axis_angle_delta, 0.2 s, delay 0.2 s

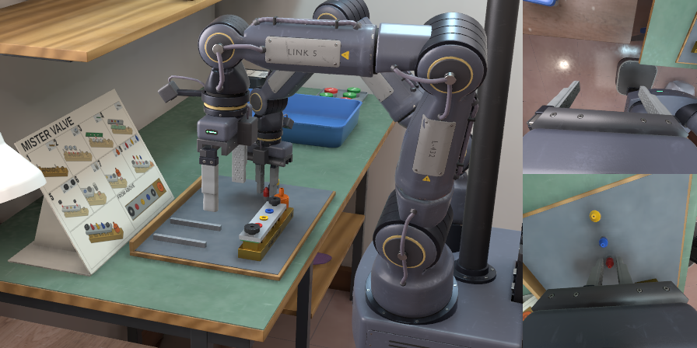R 483 -345 841, 0 0 -100, -99 17 0, 23. L 327 361 1135, 0 0 -100, 0 -100 0, 110. Base. Camera -96 1501 1630, 29 -89 -36, -95 -31 2

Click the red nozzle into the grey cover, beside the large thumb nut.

right position: 0.0 0.1 0.4; rotation: 0.06 -0.98 -0.18 0.1; gripper: 0.0
left position: 0.0 0.0 0.0
base: 0.0 0.0 0.0
